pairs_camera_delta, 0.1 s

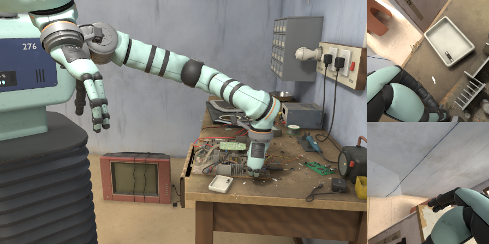R -151 -9 491, 0 96 30, 61 23 -76, 81, tips 13 -10 103, 18 89 104, 3 90 105. L 201 148 874, 14 63 76, 20 -77 60, 0, tips 17 -23 106, 16 -34 98, 4 -34 54. Camera 422, -1 -96 -30

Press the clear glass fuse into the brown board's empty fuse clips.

R: position x=+0 y=+0 z=+0 | L: position x=+0 y=+0 z=-1 rotation rx=+0.0 ry=+0.0 rz=-0.2 thumb thumb_x=+0 thumb_y=-7 thumb_z=-1 index index_x=+1 index_y=+3 index_z=-2 middle middle_x=+0 middle_y=+0 middle_z=+0
